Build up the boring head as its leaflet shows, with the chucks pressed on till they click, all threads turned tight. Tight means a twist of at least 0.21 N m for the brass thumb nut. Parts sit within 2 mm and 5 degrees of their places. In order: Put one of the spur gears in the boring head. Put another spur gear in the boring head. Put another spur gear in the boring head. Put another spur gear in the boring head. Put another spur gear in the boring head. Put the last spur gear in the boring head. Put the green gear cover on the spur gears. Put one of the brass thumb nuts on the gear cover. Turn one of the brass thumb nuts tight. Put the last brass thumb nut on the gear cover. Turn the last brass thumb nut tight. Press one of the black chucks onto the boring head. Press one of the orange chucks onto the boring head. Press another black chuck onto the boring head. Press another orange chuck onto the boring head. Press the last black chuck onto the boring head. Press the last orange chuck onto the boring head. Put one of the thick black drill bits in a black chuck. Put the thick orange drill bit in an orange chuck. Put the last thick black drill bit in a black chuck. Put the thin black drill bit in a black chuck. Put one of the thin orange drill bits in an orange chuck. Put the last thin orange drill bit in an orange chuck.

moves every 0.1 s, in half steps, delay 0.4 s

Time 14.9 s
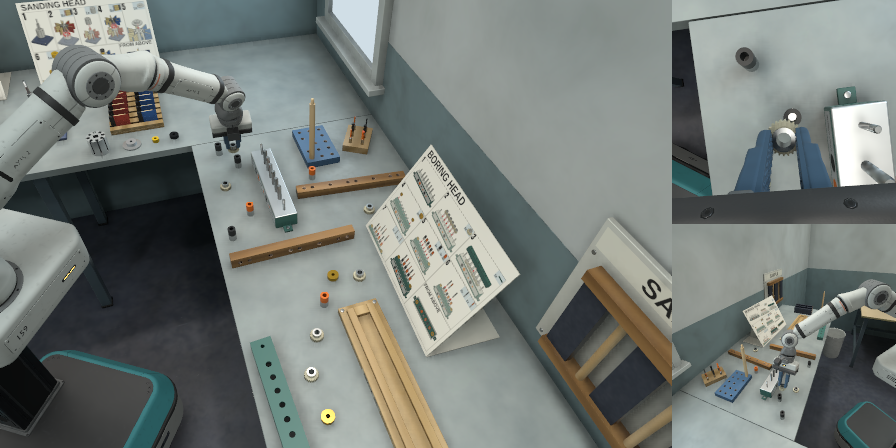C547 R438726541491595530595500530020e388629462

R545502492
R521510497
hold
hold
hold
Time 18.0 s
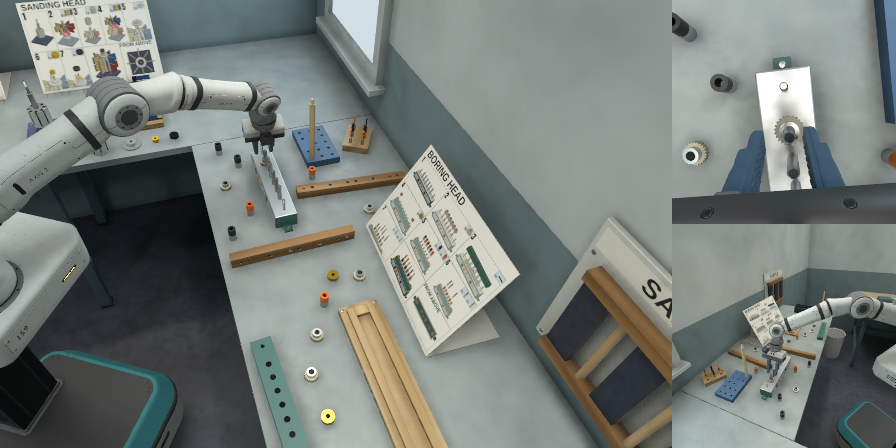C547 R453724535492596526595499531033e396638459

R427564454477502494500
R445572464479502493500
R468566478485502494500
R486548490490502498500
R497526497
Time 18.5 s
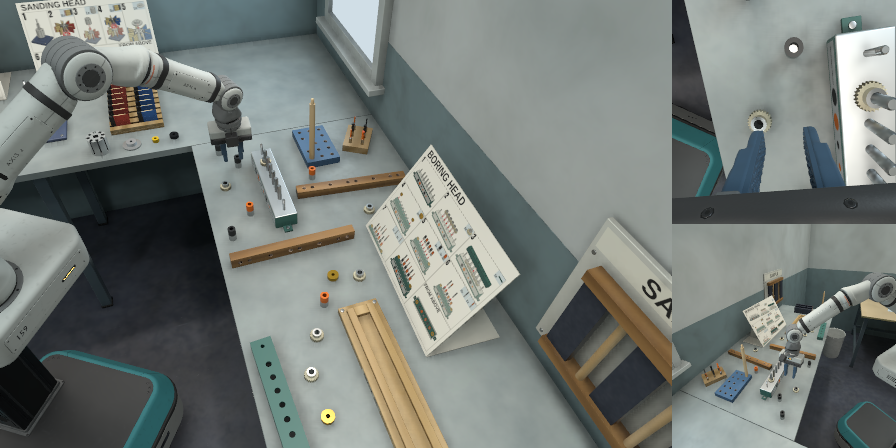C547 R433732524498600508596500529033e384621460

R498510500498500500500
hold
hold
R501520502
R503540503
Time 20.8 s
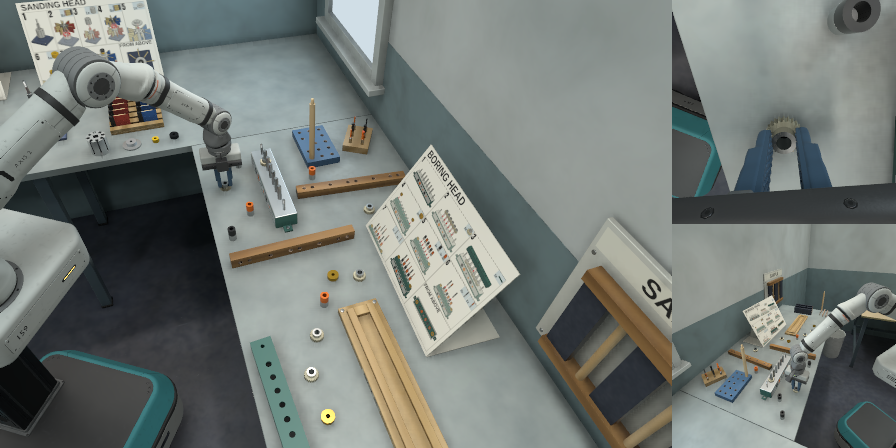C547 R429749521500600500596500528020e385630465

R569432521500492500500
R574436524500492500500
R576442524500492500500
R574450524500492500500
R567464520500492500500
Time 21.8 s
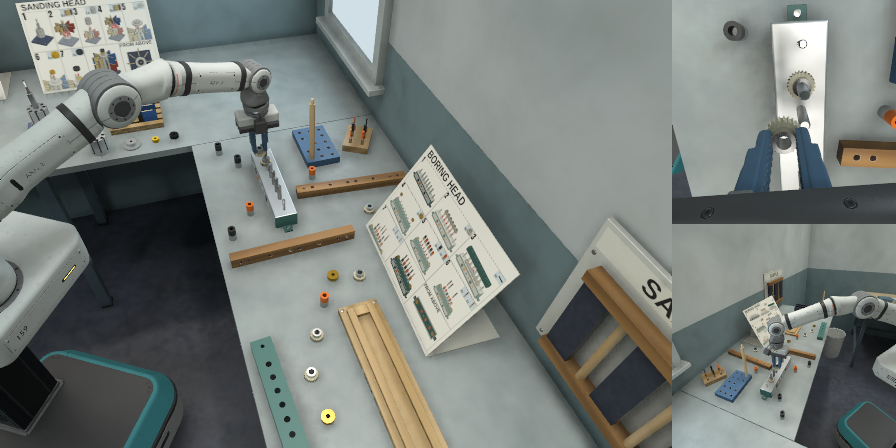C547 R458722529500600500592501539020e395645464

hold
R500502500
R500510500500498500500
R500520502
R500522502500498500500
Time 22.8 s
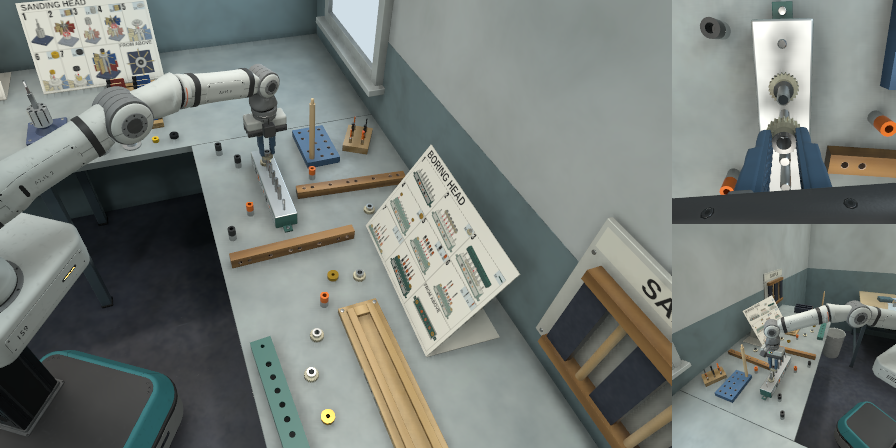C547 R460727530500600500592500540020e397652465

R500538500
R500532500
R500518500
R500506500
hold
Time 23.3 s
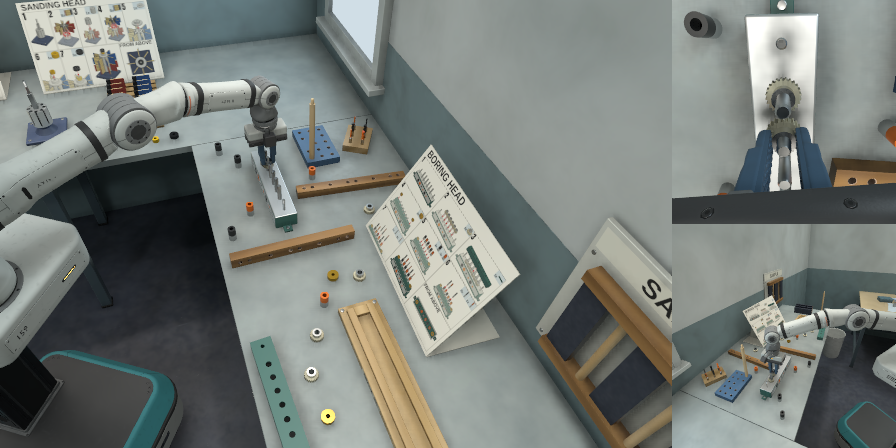C547 R460737530500600500592500540020e397657465

hold
R500500500500500500512
hold
hold
hold
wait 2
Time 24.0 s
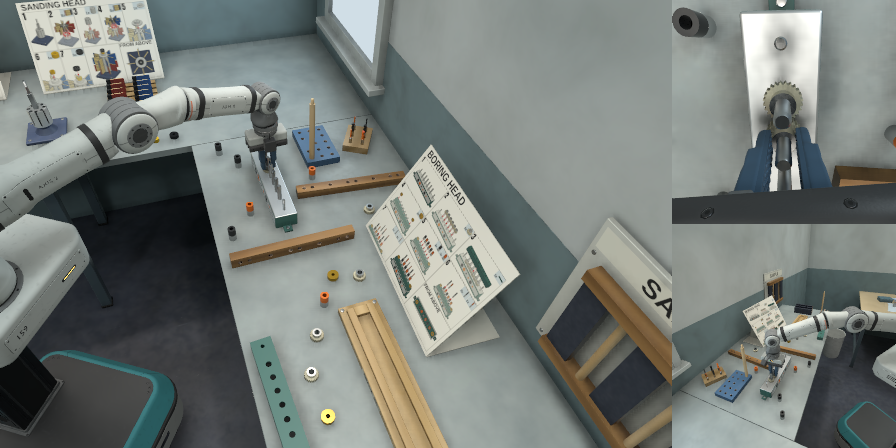C547 R460739530500600500592500540023e398658465

R500484500
R500458500
R499434487500498500500
R496426466500496500500
R494438437500490500500
R491456407500480500500
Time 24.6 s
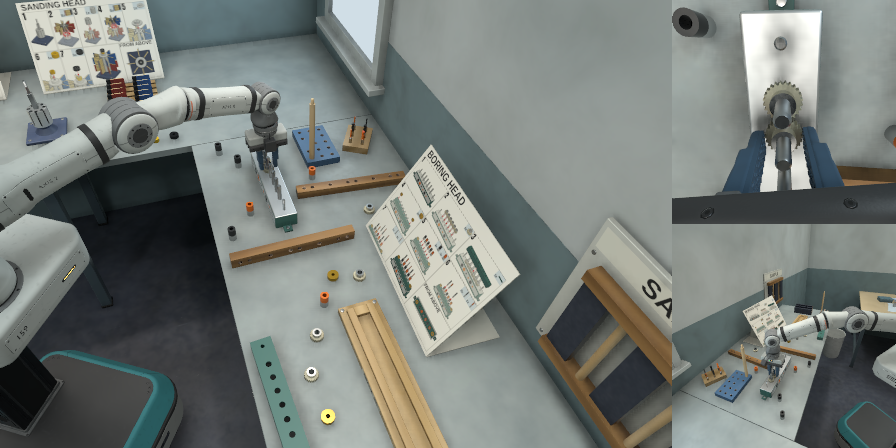C547 R461737530500600500592500540032e397656465

R490474389500474500503
R489480382500474500500
R489486382500474500500
R491488381498472501500
R491490381498472501500
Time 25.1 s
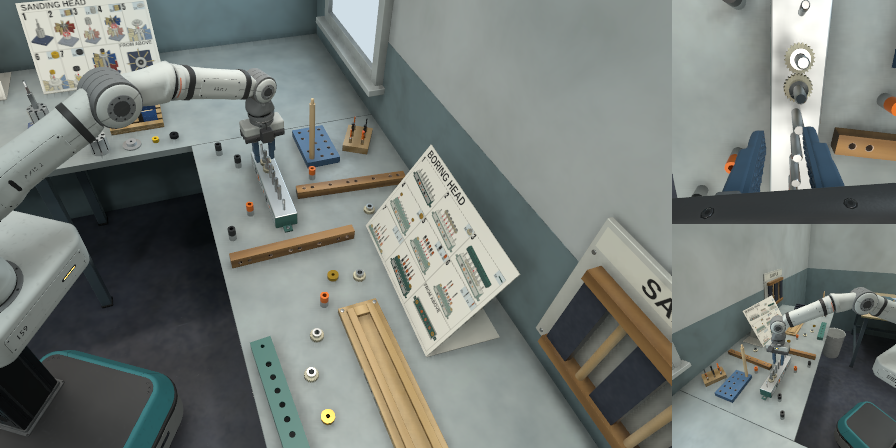C547 R459723516500600500587500549032e395628455

R491492383500474502500
R489494384500474500500
R489494382500474500500
R489496382498472500500
R491496383498472501500
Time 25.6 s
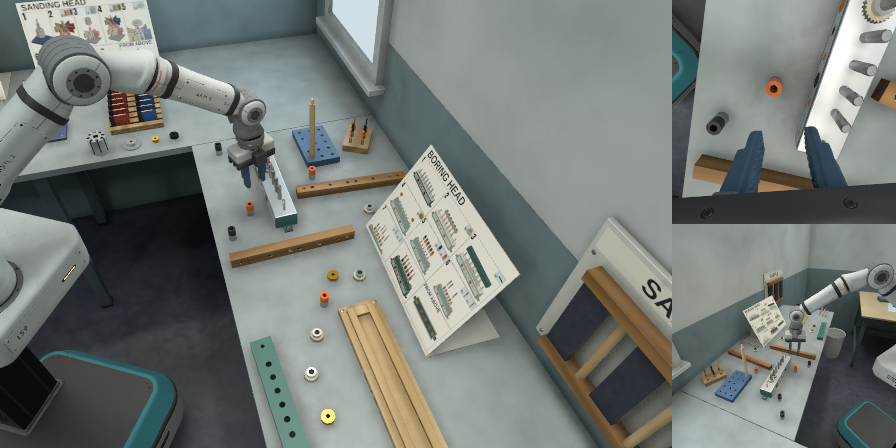C547 R456720483500600501571500570035e392609438

R491498383498472501500
R491498383500474500500
R489500382500474500500
R489500384500474500500
R490504385498472500500
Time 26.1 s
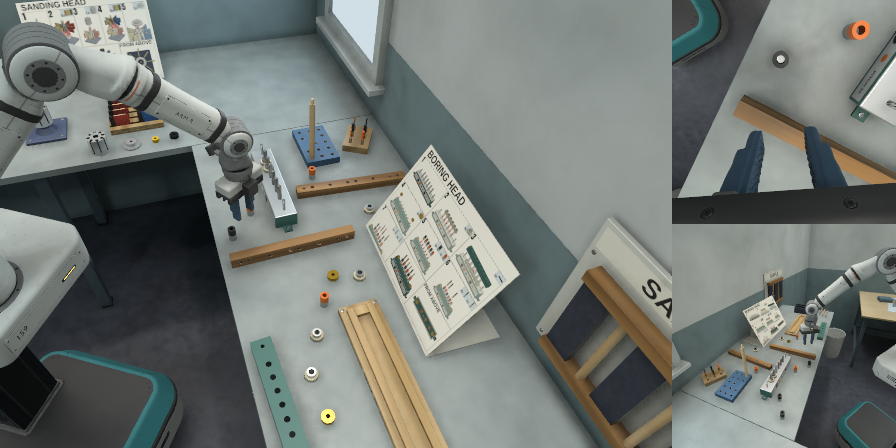C547 R453719456500600500554500584035e389599423

R491504383498472500500
R490508387498474501500
R491508393500476502500
R492514412500482500500
R495516435500490500500
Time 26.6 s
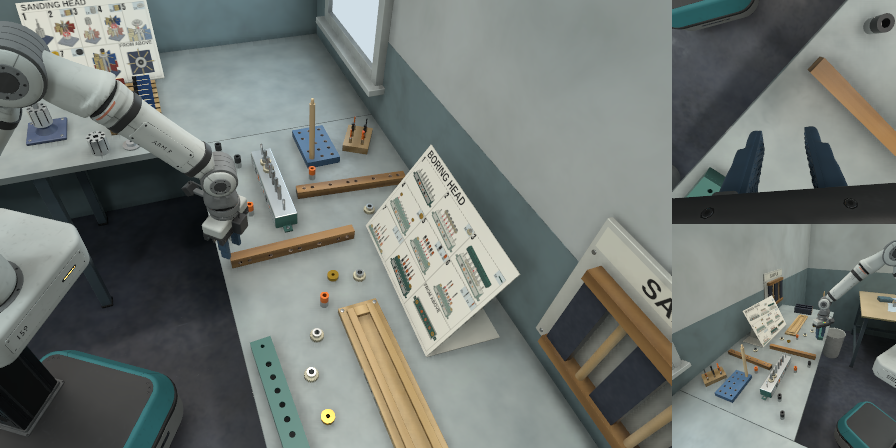C547 R450719426500600501533499595035e387593408

R496514464498496500500
R499508485
hold
hold
hold
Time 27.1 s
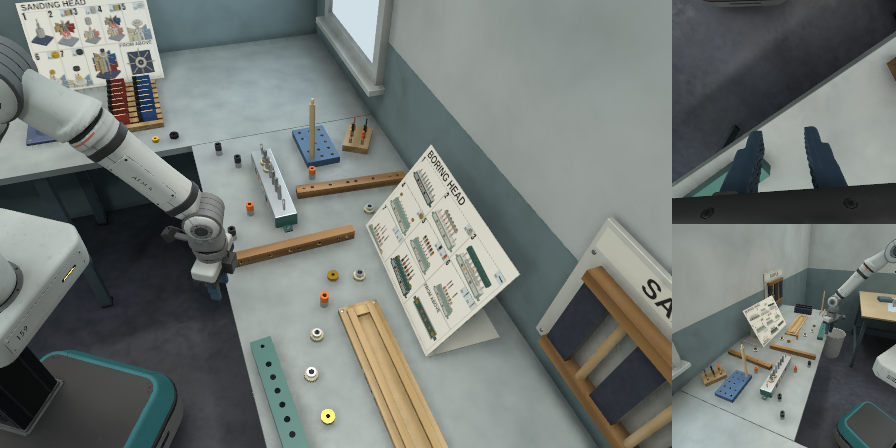C547 R448722404500600501517499598035e388593399

B500500503
B501500513
B503500529
R500500502 B505500547
B506501565
R499500504 B507502580
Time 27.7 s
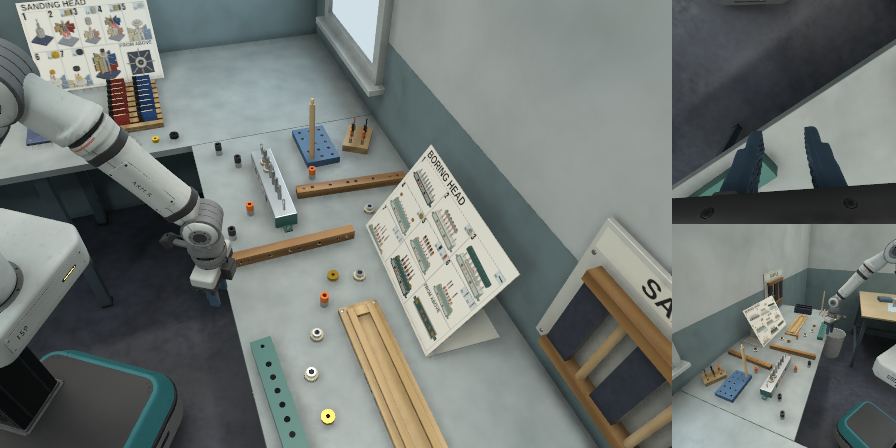C547 R448723403500600500517500599035e388593399

B508503591
B510506600
R501500502500498500500 B511507605
B510507603
B511511595
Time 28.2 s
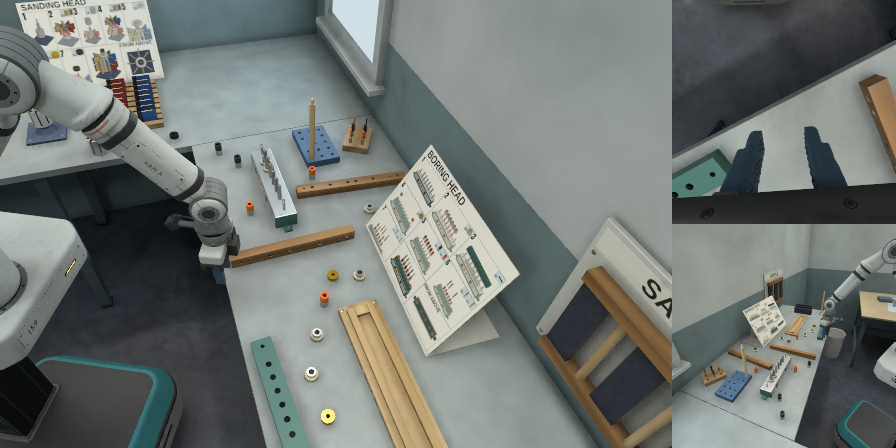C547 R447723424500600500501500600035e389593409

B511514578
B506512563
B503513548
R499496496 B501517525
B498518512
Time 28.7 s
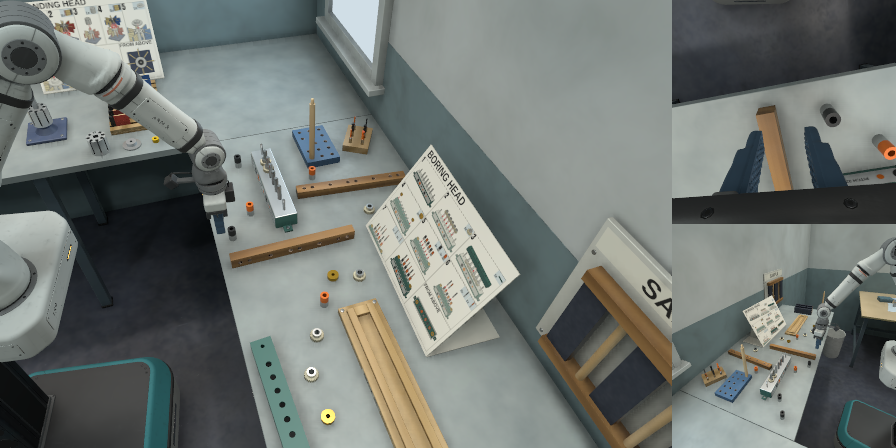C547 R440723461500600500470500596035e388593429

R501500496500502500500 B501518513
B509518523
B519519534
B528518540
B537518550
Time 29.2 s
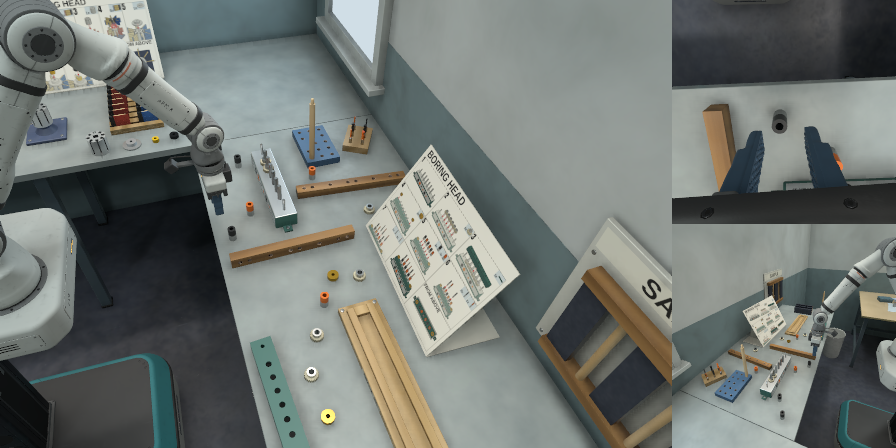C547 R435723471500600500461500592035e387593435

R500500500 B544519564
B548520575
R500502502 B548519579
B548522576
B546525567
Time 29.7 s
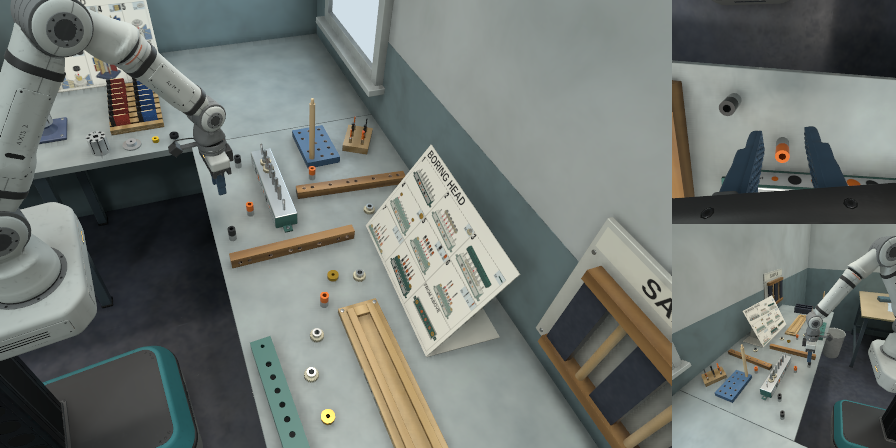C547 R434723495500600500447500585035e393593452

B538523560
B531525546
B523529519
B514530505
R500500498
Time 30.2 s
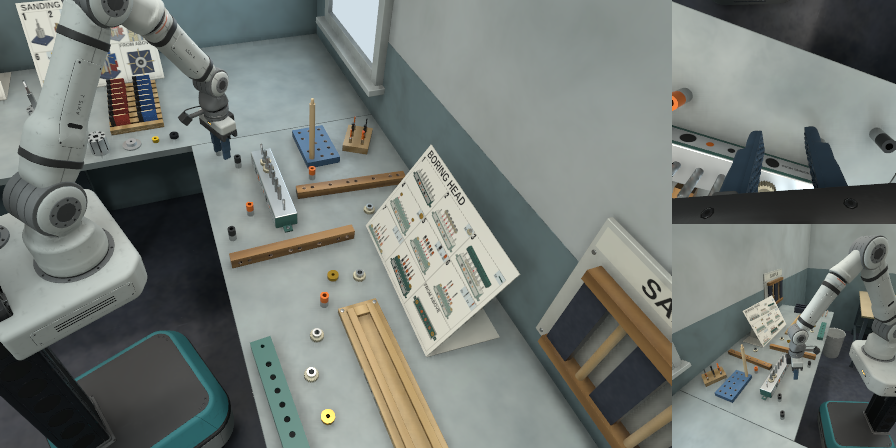C547 R426723530500600500426500567035e398593476

R501496494
hold
hold
hold
hold
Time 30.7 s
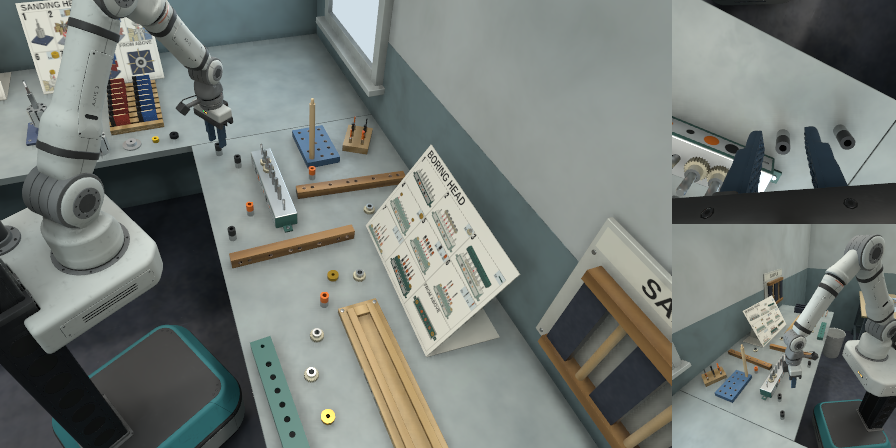C547 R425723536500600500423500563035e399593482

hold
hold
R524484493500496500500 B500500500
R549472485500492500500
R576470475500484500500
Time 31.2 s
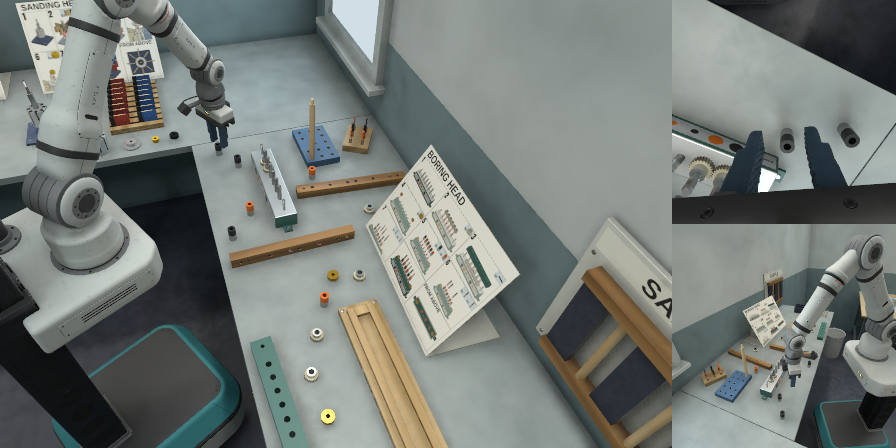C547 R426723536500600500423500564035e400593481

R595482471500478500500
R607494472500474500500
R608498468500472500500
R606502468500472500500
R608508468500474500500
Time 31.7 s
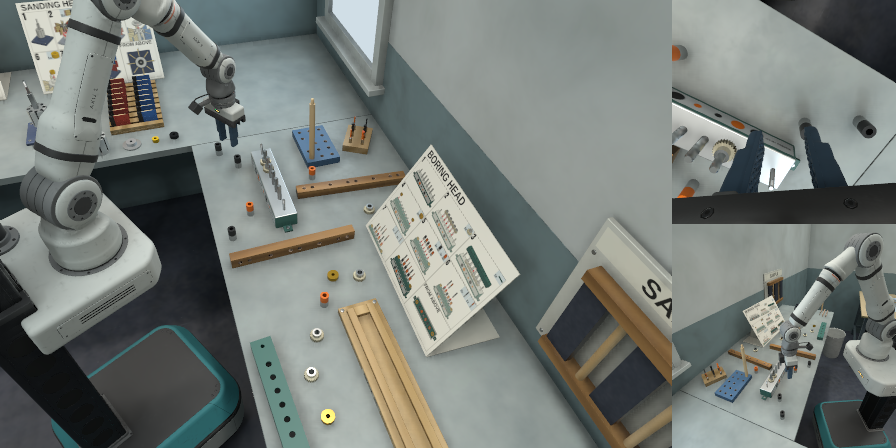C547 R439718531500600500417500556035e405592477

R608512468500474500500
R606512468500474498500
R604514467500472498500
R606516470500472498500
R606518470498474500500
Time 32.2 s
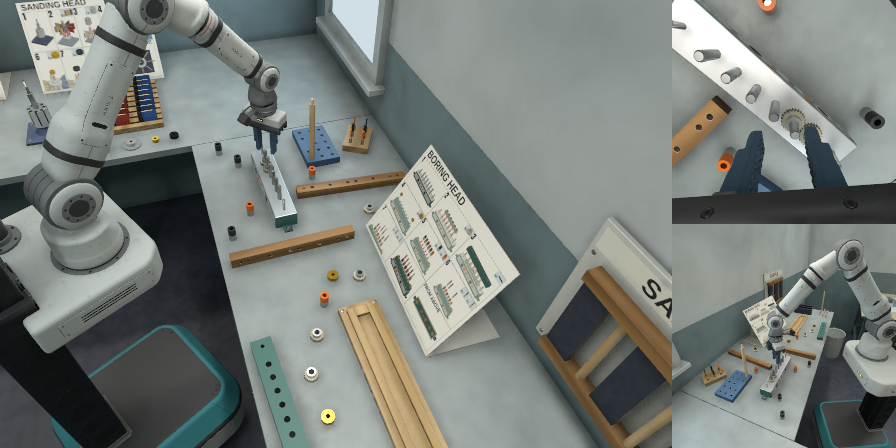C547 R470720522499600500405499532035e420597474

R606520470499474498500
R604520469500474498500
R604522467500474498500
R606526468500474500500
R604530469500474500500
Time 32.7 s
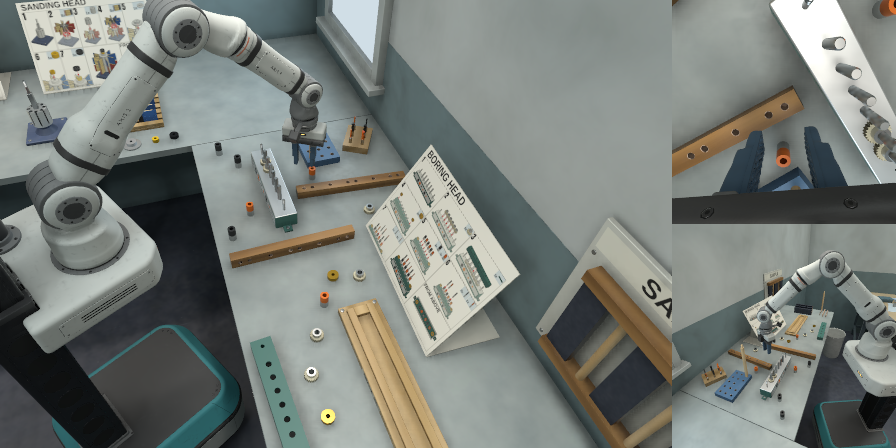C547 R494724514499600500401499511035e435607471

R602532471500474498500
R599536472500474498500
R590542474500474498500
R577550477500478500500
R551546485500486498500
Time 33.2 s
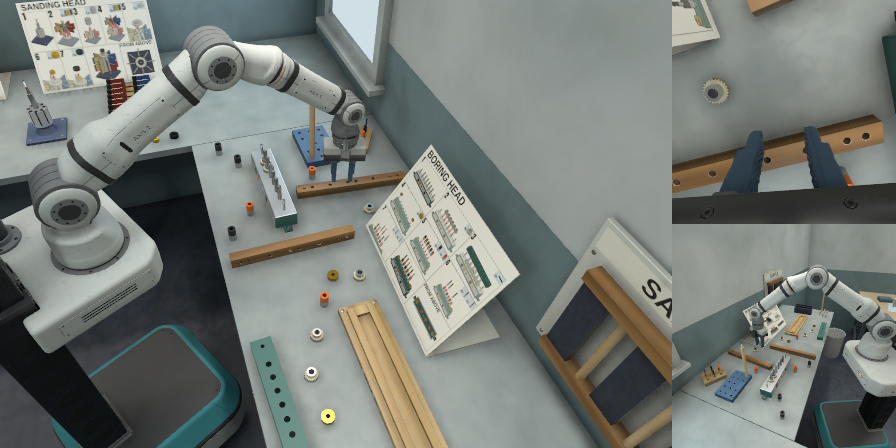C547 R520730506499600500401499488035e450623468

R527538492500494498500
R509520498
hold
R500500500
hold
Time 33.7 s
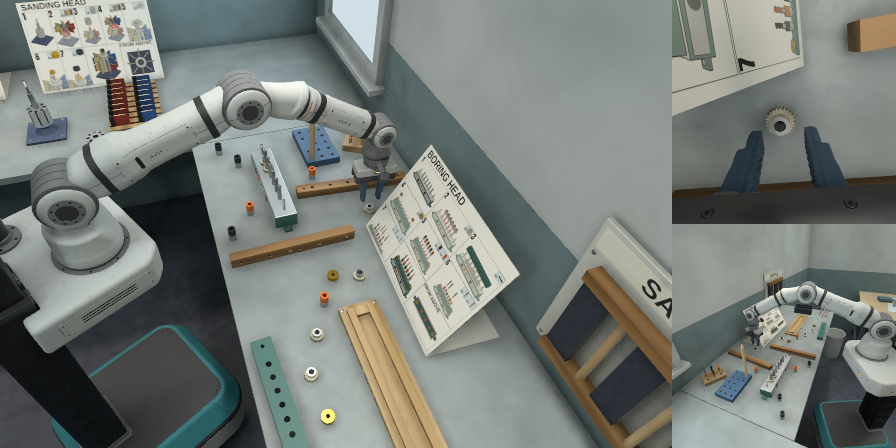C547 R537741501500600500404500472035e461642466

R500504502
R499520506
R496538509
R496540509
R499530504
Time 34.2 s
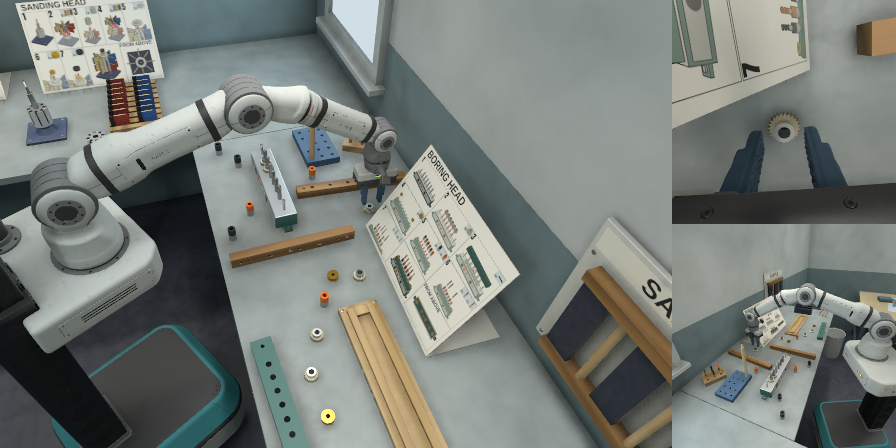C547 R537743501500600500404500472035e461643466

R500514500
hold
hold
R498498500500500500465
hold
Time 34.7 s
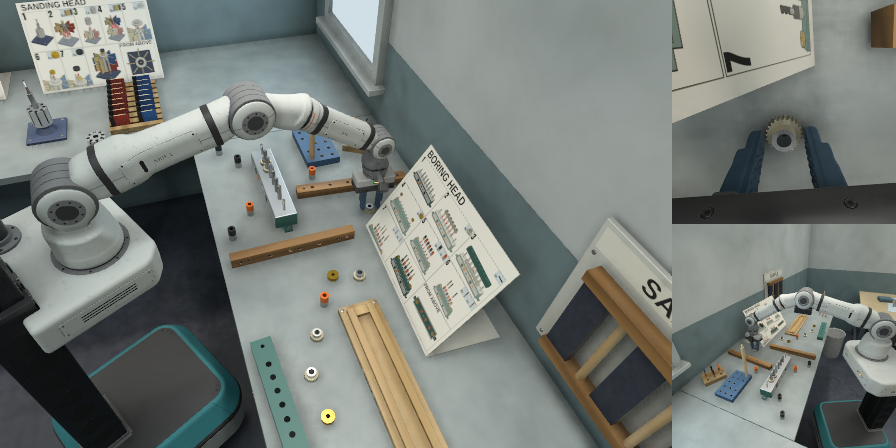C547 R536751502500600500404500472035e462648467

R500500500
hold
hold
hold
hold
hold
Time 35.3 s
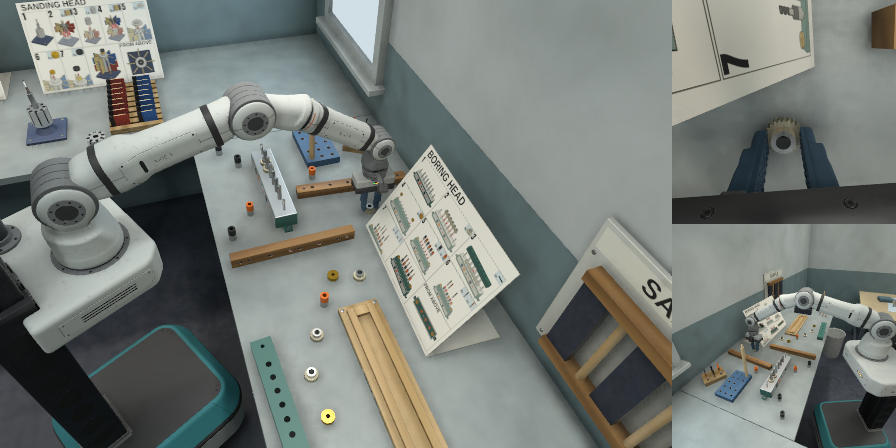C547 R536750502500600500404500472021e462648467

R496480501
R487458503
R460440511
R432438517
R412442522500498500500
R404448522
R402454524500498502500
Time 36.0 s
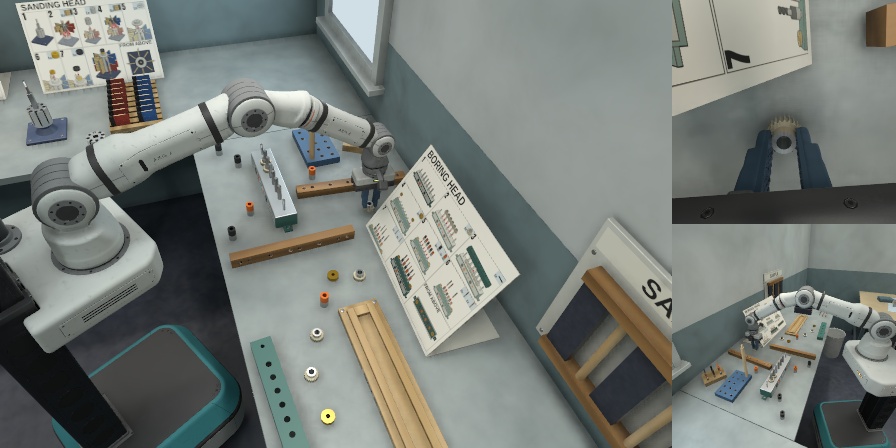C547 R535745502500600500404500472020e459640467

R402456524500498502500
R402456524
R399458525500498502500
R399460525
R397464525500498502500
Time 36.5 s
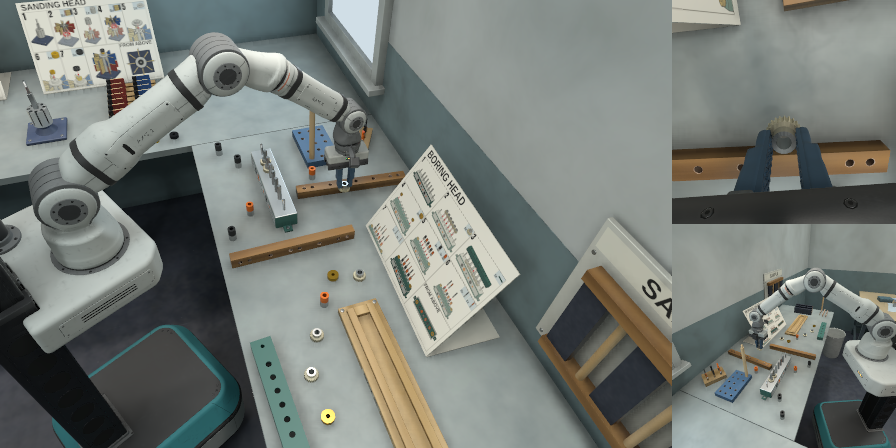C547 R512732509500600500404500471020e445617470

R397466525500498500500
R397472525
R404480524
R412490522500498502500
R434502517
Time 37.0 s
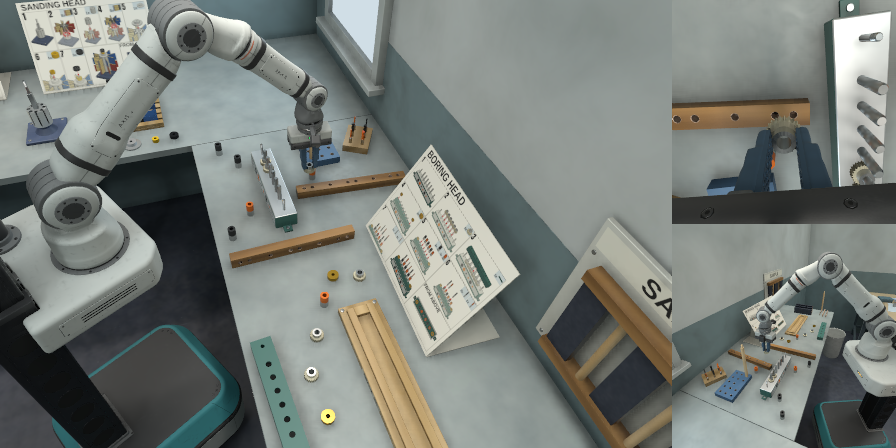C547 R487722516500600500405500470020e429602471

R456510510
R478510505
hold
hold
hold
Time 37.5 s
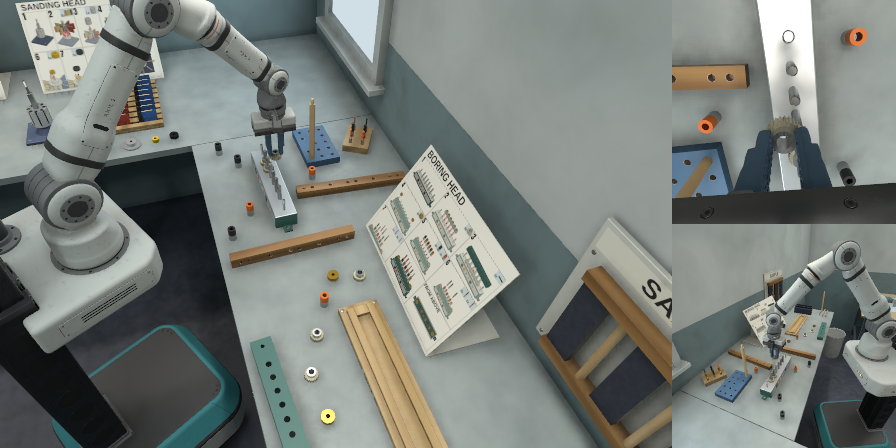C547 R466719522500600500405500469020e418596473

R500520502500498500500
R499538506
R497538505500498500500
R499526504
R499524498
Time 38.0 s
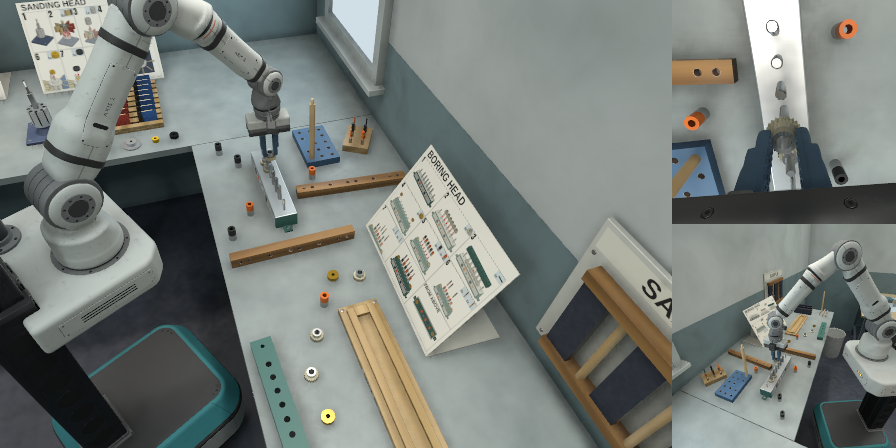C547 R464721522500600500405500468020e419597474

R500530498
R502538500
R500544500
R500542500
R500538500
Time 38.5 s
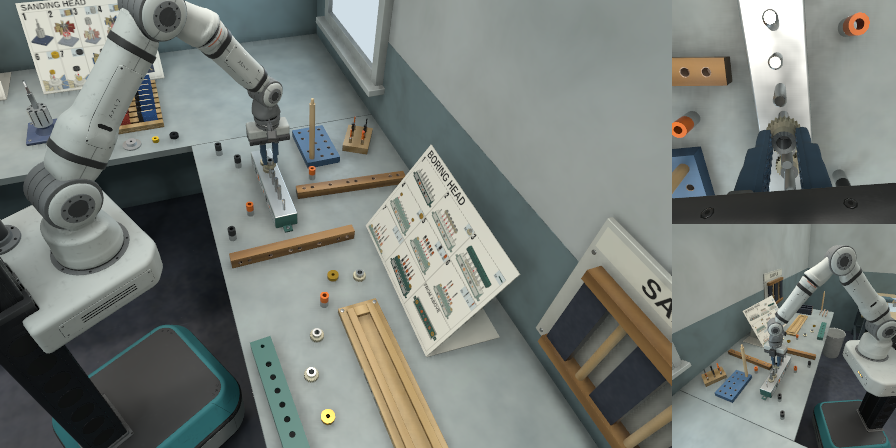C547 R464730523500600500405500467020e422601478

R500522500
hold
hold
R500500500500500500512
hold
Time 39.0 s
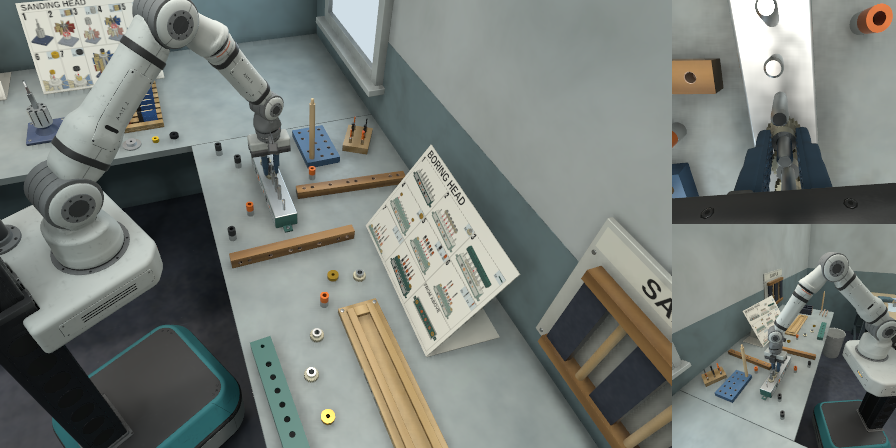C547 R464739523500600500405500467020e425606481

hold
hold
hold
hold
R500486500
R500460500
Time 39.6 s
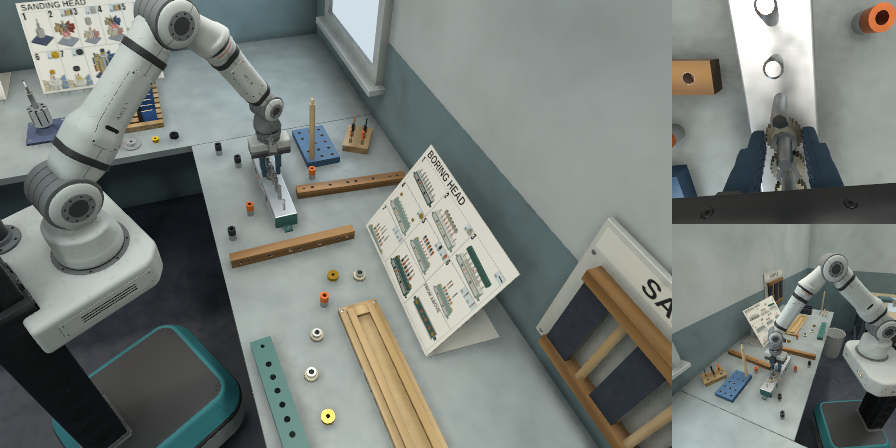C547 R464739523500600500405500467032e425606481

R506436491
R515428479
R533440458
R552460436
R565480419500502500503
R570490412
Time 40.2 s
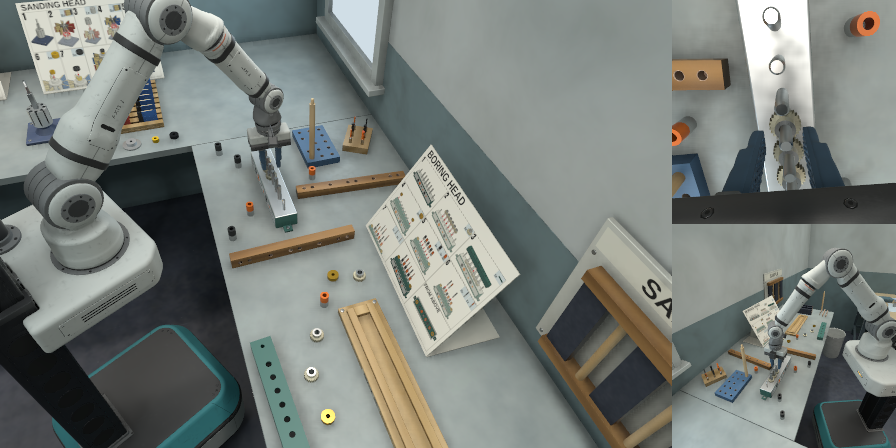C547 R465729521500600500406500467032e422600476

R570496412500502500500
R570500414
R570504414498502500500
R570506414
R572508414500502500500
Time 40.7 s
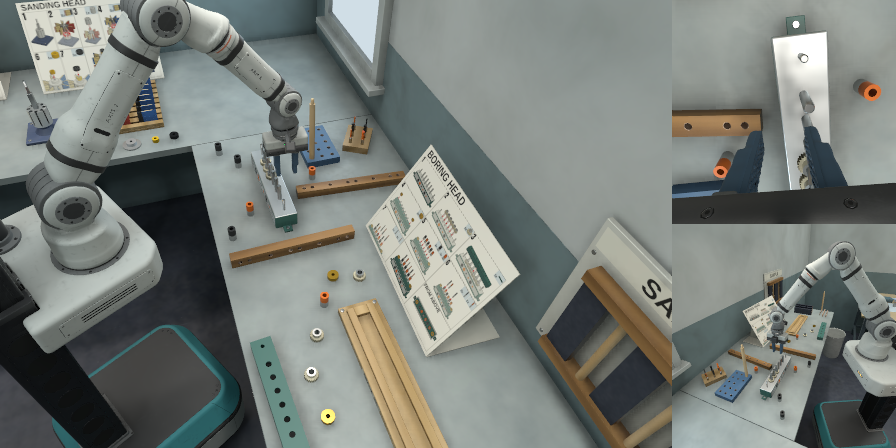C547 R480723502500600501405500468035e427597464

R570510414500502500500
R570514414
R570516414499502498500
R570518414
R570520414500502500500
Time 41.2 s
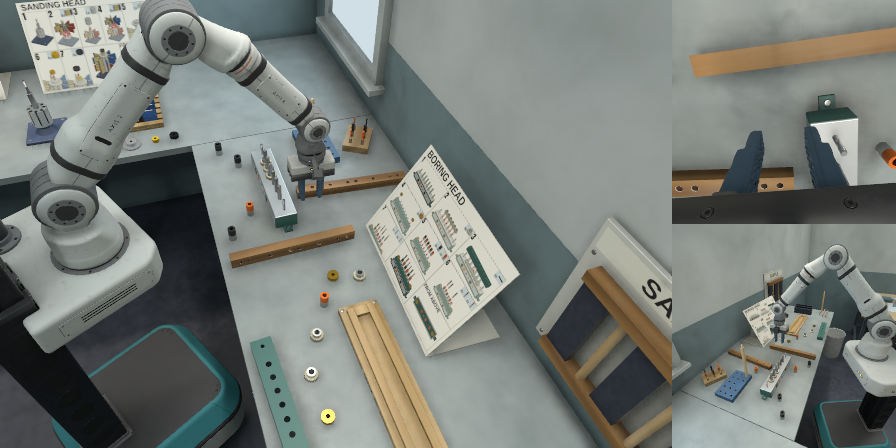C547 R500725477499600500405500470035e437600453

R567526415500502500500
R567532417
R563538425
R557546433498502500500
R541548450
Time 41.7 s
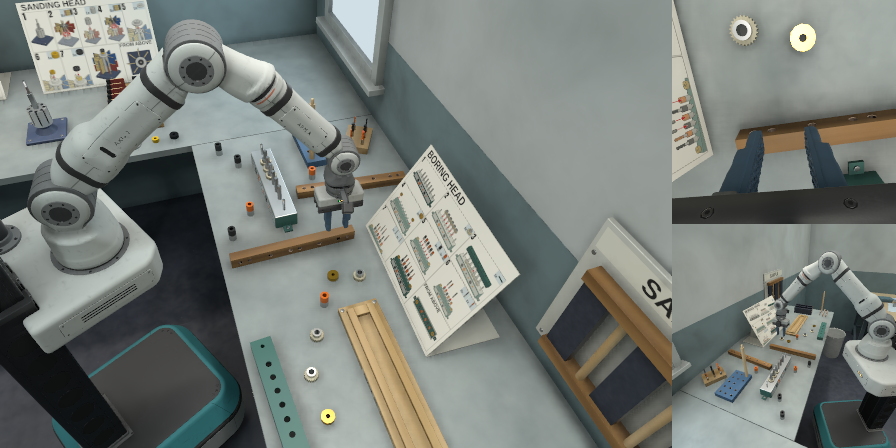C547 R517730455500600500404500471035e448608442

R523544471
R509530488500500498500
R503514497
hold
hold
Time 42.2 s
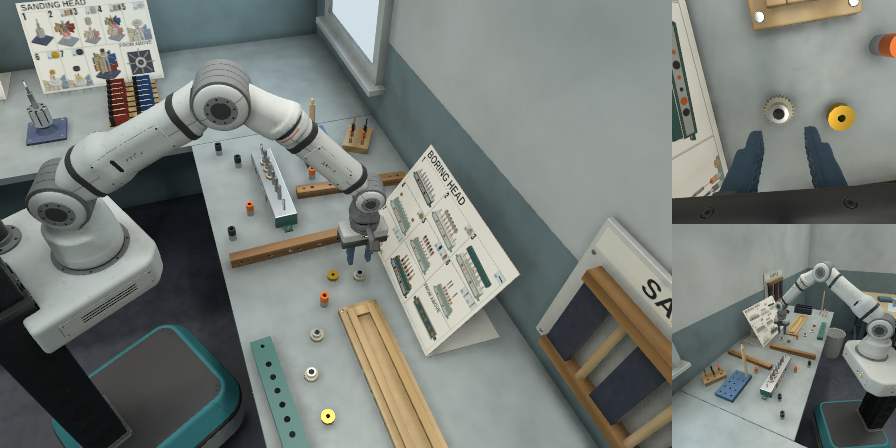C547 R527741442499600500404499472035e458620435

hold
R500500500
R500504500
R500520500
R502538499
R502540499
R500530500
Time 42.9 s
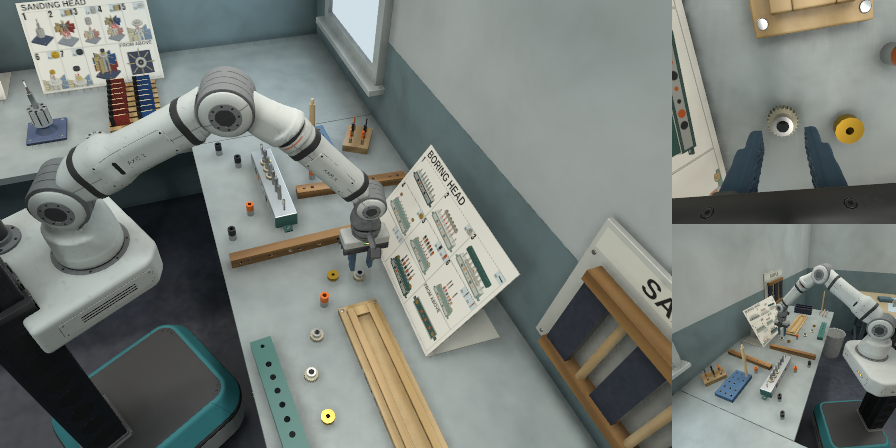C547 R528742441500600500404500472035e459621435

R500514500
hold
hold
R500498500500500500465
hold
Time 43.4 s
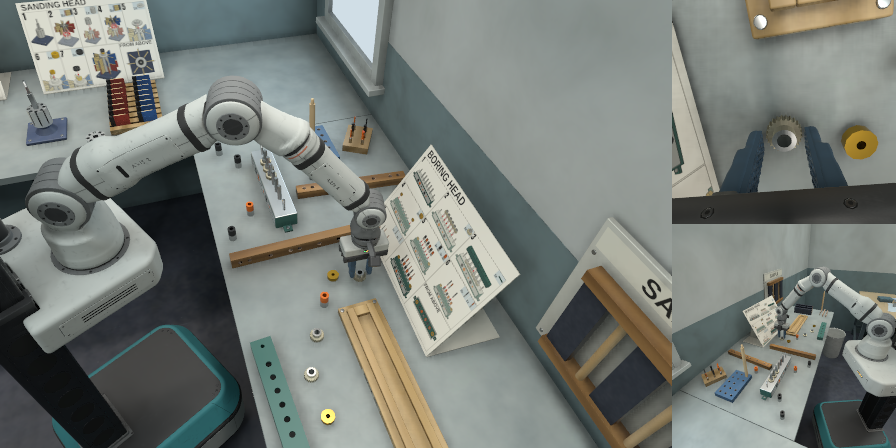C547 R528750441500600500404500472035e462626435

hold
hold
hold
hold
hold
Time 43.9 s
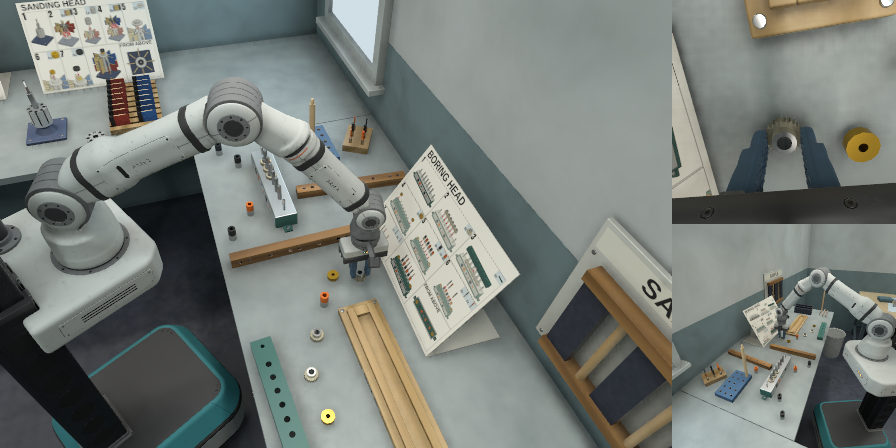C547 R528750441500600500404500472020e462626435

hold
R498478501
R495456505
R482432523
R464426541
R449432560500502500500
R438446570
R435458575
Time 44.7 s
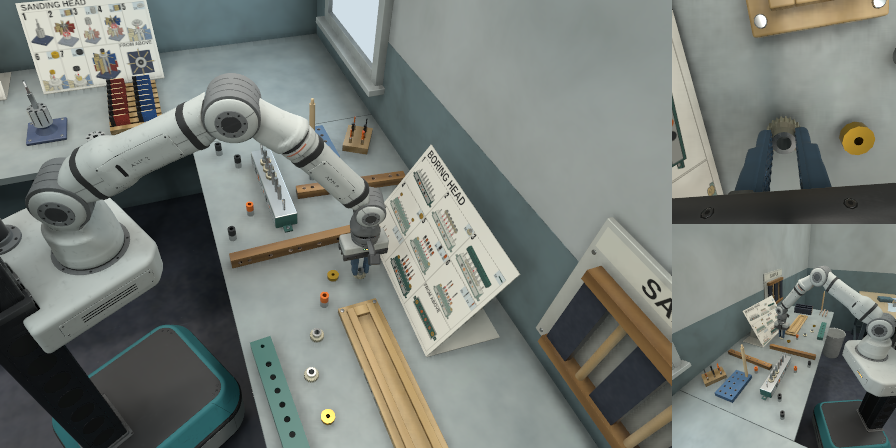C547 R527745442500600500404500472019e459620436

R432464578
R430468580
R430472580
R430476580
R430478580
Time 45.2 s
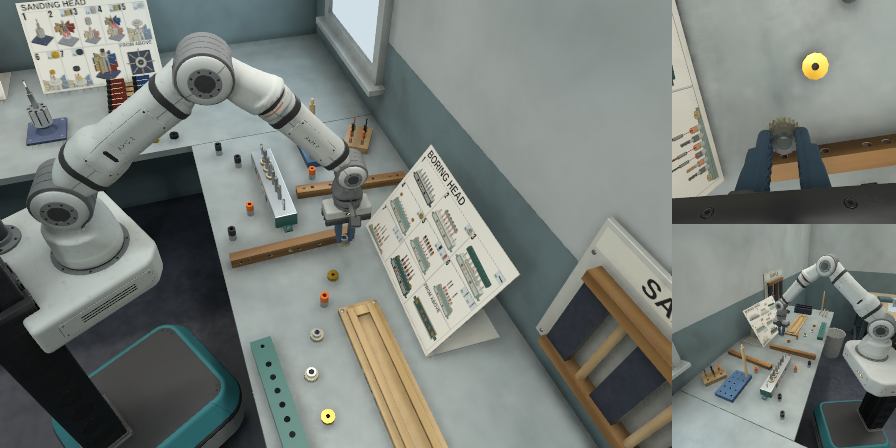C547 R514730459501600500404500473019e446606444

R429480582
R429482582500502500500
R429486582
R429488582
R429492582
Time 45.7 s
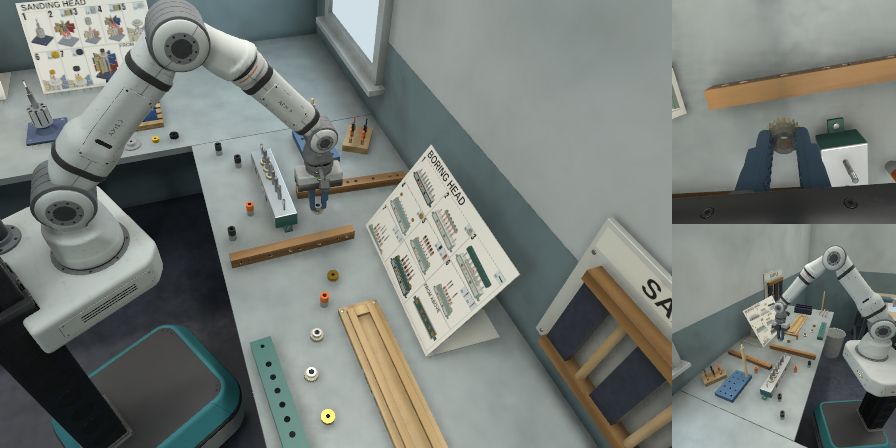C547 R496724480500600500404500473019e434598454

R429494582
R432500576
R441506568
R457512551
R471514534
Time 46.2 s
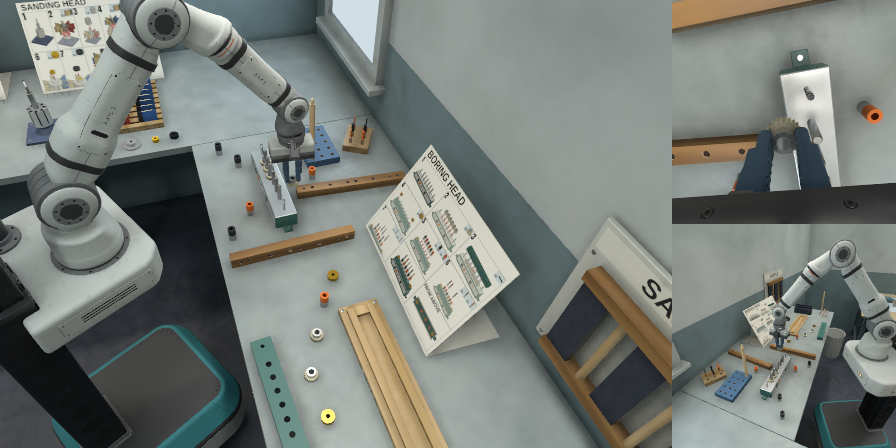C547 R478721501501600500403501474019e424595464

R486510515
R495504505
hold
hold
R500510500
